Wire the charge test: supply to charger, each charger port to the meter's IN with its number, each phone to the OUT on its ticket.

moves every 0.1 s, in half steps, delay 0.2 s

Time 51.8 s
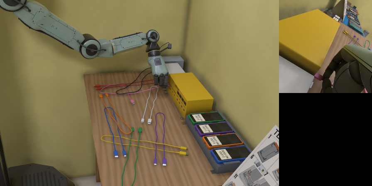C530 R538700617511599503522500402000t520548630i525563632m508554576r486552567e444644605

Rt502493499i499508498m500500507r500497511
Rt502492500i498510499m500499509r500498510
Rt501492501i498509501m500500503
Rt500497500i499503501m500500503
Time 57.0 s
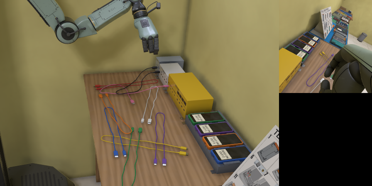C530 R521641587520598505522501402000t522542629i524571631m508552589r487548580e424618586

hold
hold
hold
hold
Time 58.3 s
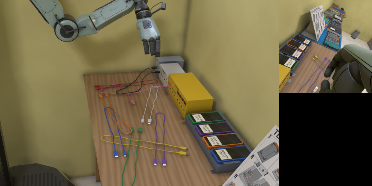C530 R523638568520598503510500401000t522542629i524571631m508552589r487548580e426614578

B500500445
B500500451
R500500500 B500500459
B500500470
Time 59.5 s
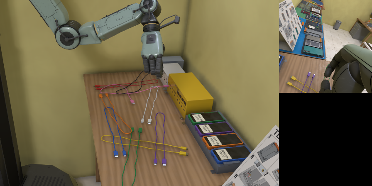C530 R529638522521598497483501401000t522542629i524571631m508552589r487548580e440614558

B500500510
B498500524
B499500538
R509506504 B500500547
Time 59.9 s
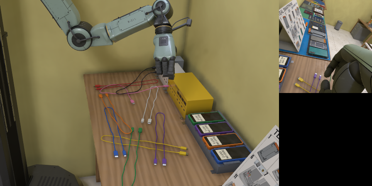C530 R534638525521598498485501401000t522542629i524571631m508552589r487548580e443614560

B501500552
B501500552
B500500548
B499500540
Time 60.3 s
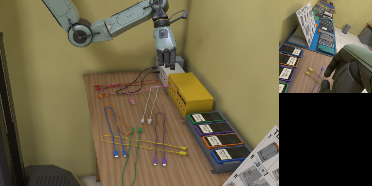C530 R538639546521598500498501400000t522542629i524571631m508552589r487548580e442614568

B499500528
B500500513
R504502495
hold
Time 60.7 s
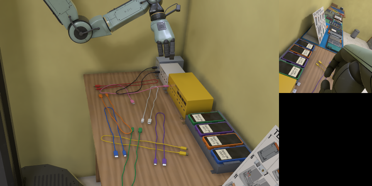C530 R538638567521598503510500401000t522542629i524571631m508552589r487548580e441614577

hold
hold
hold
hold
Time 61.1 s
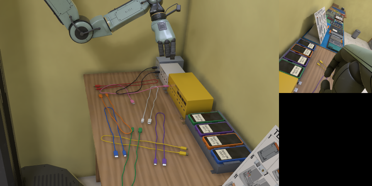C530 R538638568521598503511501401000t522542629i524571631m508552589r487548580e441614577

R496514509500508500500
R490530519501518502500t500496500i499504500
R482546530502526504500
R475562538503532501500
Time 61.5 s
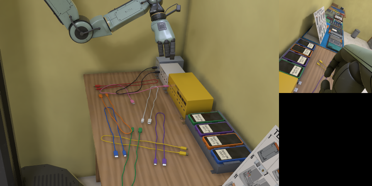C530 R538639568521598503508501400000t522542629i524571631m508552589r487548580e441614578

R466578543504538500500t500498500
R456588546504538498500
R446590544504536495500
R440590541505532493500
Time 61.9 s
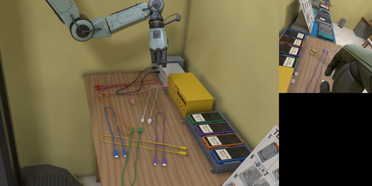C530 R531655577521598499480503402006t522538629i524575631m508552589r487548580e440614583

R436590541504532495500
R434586542504532500500
R432580543505530506500
R432574543507530510500
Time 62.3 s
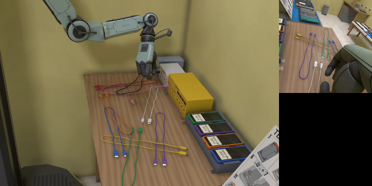C530 R520673586524597496459507409007t522538629i524575631m508552589r487548580e435616584

R438566537508528511500
R446558531508524511500
R459552526507518510500
R472546519505512506500
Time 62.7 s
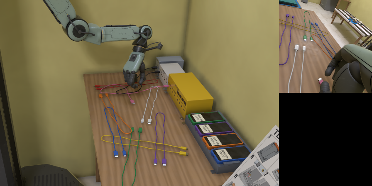C530 R504690595518598495439507421007t522538629i524575631m508552589r487548580e434616587

R485536510505508504500
R493526504
R498514501
hold
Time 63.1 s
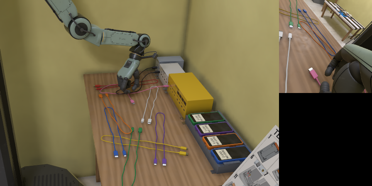C530 R497701599513599497430506429007t522538629i524575631m508552589r487548580e436614589

hold
hold
R501512493500502500500
R502522487500504500500
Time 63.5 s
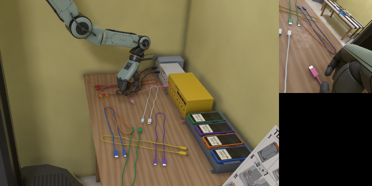C530 R497703600512599497430507429007t522538629i524575631m508552589r487548580e437614590

R503526489
R503528492500502500500
R500524496
R499514498
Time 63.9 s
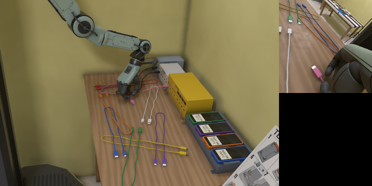C530 R497708597512599497429506430007t522538629i524575631m508552589r487548580e439613590

R500508500
hold
R500500500
Rt500502500i500498500
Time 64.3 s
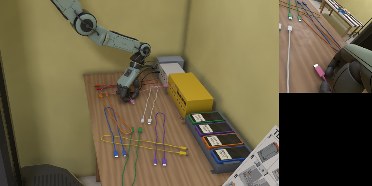C530 R497711597512599497428506431007t522538629i524575631m508552589r487548580e442611591

Rt500506500i500495500
hold
Ri500495500
Rt500502500i500495500
Rt500502500i500495500
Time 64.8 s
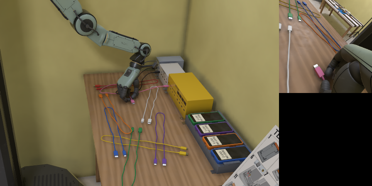C530 R497711597512599497428506431000t522542629i524571631m508552589r487548580e442611591

Rt501503500i501495500
Rt500504500i501495500
R500498500t500504500i501495499
R500490500t500505500i500500499
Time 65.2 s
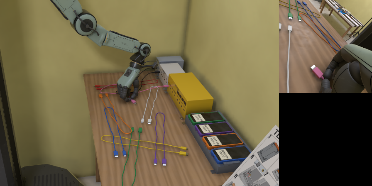C530 R497711597512599497428506431000t522545629i525565631m508552589r487548580e442611591

R500480500t500505499
R500468500t500505499
R500460500t500505499
R499466498t500501499
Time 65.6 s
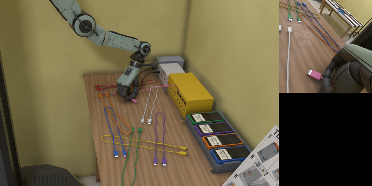C530 R497708597512599497428507431000t522549629i525565631m508552589r487548580e440612590

R500476500t502508495i502491495m500500498r500500498
R500488500t503515490i503484490m500500496r500500496
Rt503518489i503482489
Rt503518488m500500496r500500496
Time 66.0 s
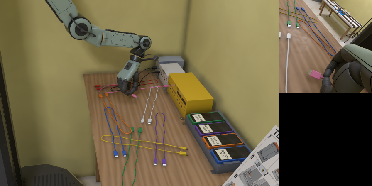C530 R497701597512599497428507431000t522550629i525566631m508552589r487548579e436615588

Ri503482488m500500496r500500497
Rt503518488m500500496r500500497
R500504500m500500496r500501497
R500512500m500500496r500501497
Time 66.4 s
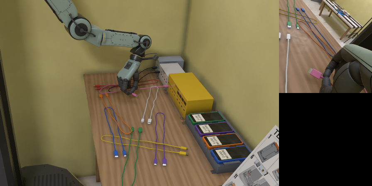C530 R497701597512599497428506431000t522550629i525565631m508553583r487548574e436615588

R500520500m500500496r500501497
R500526500r500501497
R500528500m500501498
R503526501t504519487i504481487m500501498r500501498
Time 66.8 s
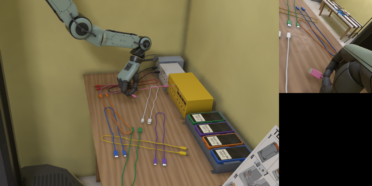C530 R497704597512599497428506431000t522550629i525565631m508553578r487550570e438613589

R500522500t504520487r500502499
R500516500
R500510500t504518488i504483488m500500501
Rt502505495i502494494m500499505r500498504
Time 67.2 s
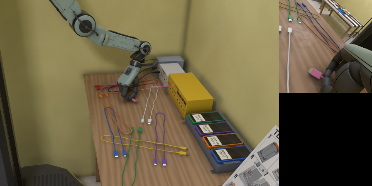C530 R497710597512599497428506431000t522550629i525565631m508554576r486552567e442611590

Rt501491500i499508498m500499510r500497509
Rt500483500i498514499m500499511r500497511
Rt500481502i497515501m500500508
Rt500490500i499508501m500500503
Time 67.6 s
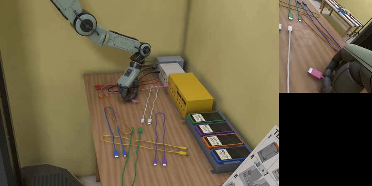C530 R498710597512599497428507431000t522549628i525566629m508552581r487550572e442611591

Rm500500502
hold
Ri500499500
hold
R500498500
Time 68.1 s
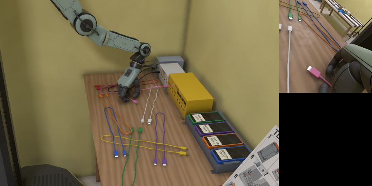C530 R498710597512599497428507431014t523533629i523579630m508552589r487548579e442611591

R500494500
R498488501
R499482503
R500480504
R499476507
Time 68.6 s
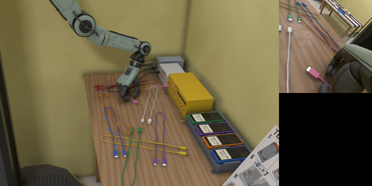C530 R497709597512599497428506431014t523533629i523579630m508552589r487548579e441612590

R497478508
R499480507
R501484506
R500488504
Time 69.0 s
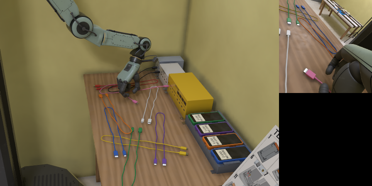C530 R497703599512599497428507431014t523533629i523579630m508552589r487548579e438614589

R499494503
hold
hold
R512482501499500498500t500501500i500499500
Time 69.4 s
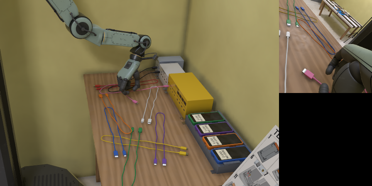C530 R497701599512599497428507431014t523533629i523579630m508552589r487548579e437614589

R523466501495498496500t500505500i501496500
R535466502492496493500i501495500
R542474503491494491500i500495500
R538482503492494493500i500495500
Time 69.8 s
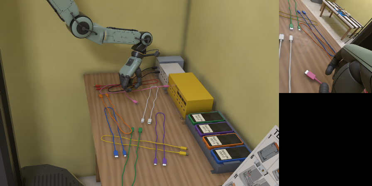C530 R501697599514599495429507430010t523536629i524577630m508552589r487548579e438613590

R526490502495496494500t499501500
R513496500t499502500
R504498500t500503500
Rt500499500
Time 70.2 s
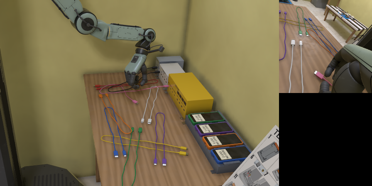C530 R508693600519598490432506427004t522538629i524571630m508552589r487548579e442610593

Rt501502499i501496499m500500499r500500499
Rt500501500i500500501m500501500r500500501 B501500500
Rt500503499i500498499r500500501 B509500500
Rt500501501i500502501m500500501 B522500500
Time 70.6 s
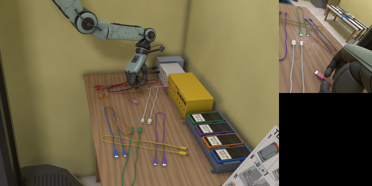C530 R508693600520598490432507427002t522540628i525569630m508552589r487548579e443610593

Ri500501500 B533500500
B534500500
B527500500
B513500500
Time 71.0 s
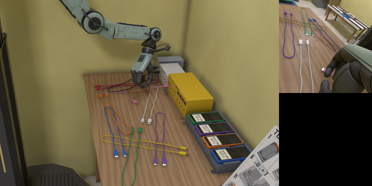C530 R521693602520598490432507427001t522541629i524571630m508552590r487548580e454610596

hold
hold
hold
hold
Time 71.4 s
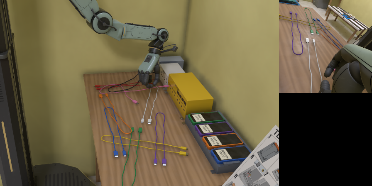C530 R524693603520598490432506427001t522541629i524571630m508552590r487548580e458610597

hold
hold
hold
hold
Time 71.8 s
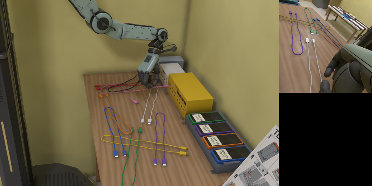C530 R524694603519598490432506427001t522541629i524571630m508552590r487548580e458610596

hold
R501502488499496498500t500499499i500502500
R497502477499490494500
R489502470500484487500t500499500
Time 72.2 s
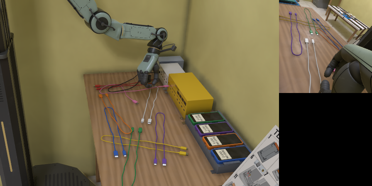C530 R523693602520597490433507426001t522541629i524571630m508552590r487548580e456611596

R479500468501482481500
R453504484501494488500
R427512502501508502500
R423516509498512510500
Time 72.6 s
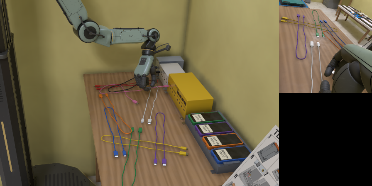C530 R518694597530595493441513420003t522540629i524573630m508552590r487548580e441620588

R432520504498512513500
R445524499499510512500
R461528498500508509500
R477528499501504506500
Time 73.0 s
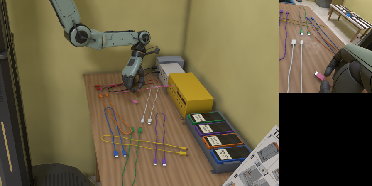C530 R504697598524597490434509425003t522540629i524573630m508552590r487548580e436622587

R489524501
R496514502
hold
hold
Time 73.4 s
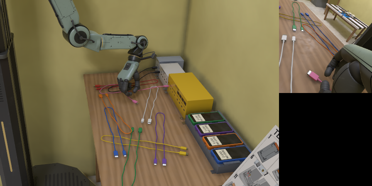C530 R499703598520598490432506427003t522540629i524573630m508552590r487548580e435623586

hold
R501510493
R502522487
R502528487
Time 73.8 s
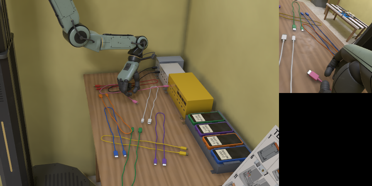C530 R499703598520598490432507427003t522540629i524573630m508552590r487548580e435623586

R503528492
R500524496
R499516498
hold
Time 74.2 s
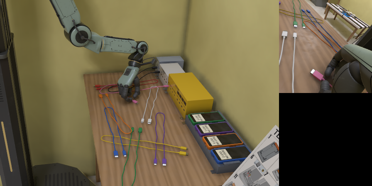C530 R500709595520598490432506427003t522540629i524573630m508552590r487548580e436622586

hold
R500500500t500502500i500499500
Rt500506500i500495500
hold
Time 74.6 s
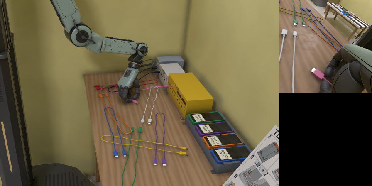C530 R500711595520598490432507427003t522540629i524573630m508552590r487548580e437622587

Ri500495500
Rt500503500i500501500
Rt500503500i500501500
Rt500504500
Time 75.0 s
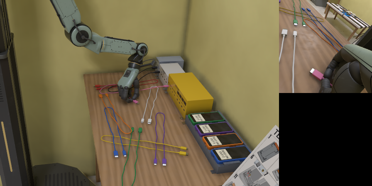C530 R500711595520598490432507427000t522546629i524568631m508552590r487548580e437622587

Rt500499499
R500498500t501503497i501496498m500500498r500500498
R500490500m500500497r500500497
R500480500i500496498m500500496r500500496
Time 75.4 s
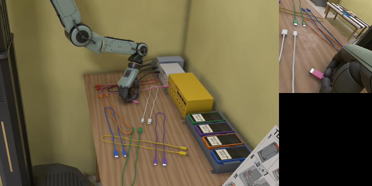C530 R500711595520598490432507427000t523548628i525568630m508552589r487548580e437622587

R500468500t500503499i500497499m500500496r500500497
R500462500t500504499i500496499m500500496r500501497
R500466500m500500497r500501497
R500476500t501505498i501495498
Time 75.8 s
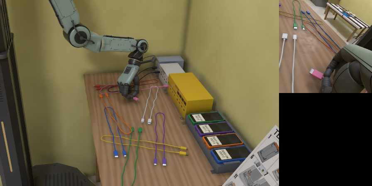C530 R500704595520598491432507427000t522549628i525566630m508552584r487549575e434623585

R500488500t501506497i501494497m500500499
Rt501507497
Rt501508496i501493496m500500499r500500499
hold
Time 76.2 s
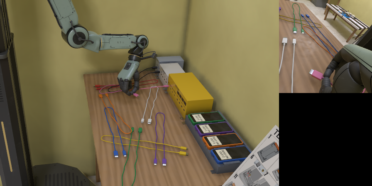C530 R500701595520598491432507427000t522549628i525566630m508552582r487550573e433623585

Rt501509495i502492496
R500498500500498500500i502491496m500500499
R504492507500492500500t501510494i502491495
R508482516501484497500t501511494i501490494r500501499
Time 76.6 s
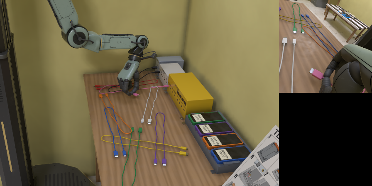C530 R500701595520598490432507427000t523549629i525566630m508552582r487550572e434623585

R514468527502472495500i501489494m500501499
R516460535502460495500t502512493
R520452542503452492500t502513493i502488493
R525444548504448491500t502513492m500500499r500500499
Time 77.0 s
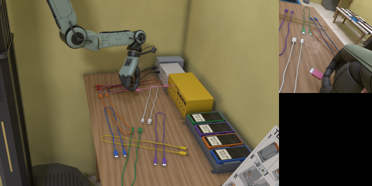C530 R502696600523597495446509416000t522549629i525566631m508553580r487550571e431624585

R525442548504448491500t502514492i503487493
R525444548507448492500t502515491i503486492
R522450545508452494500
R520456539506456495500t502516490i503485491m500500499r500500499
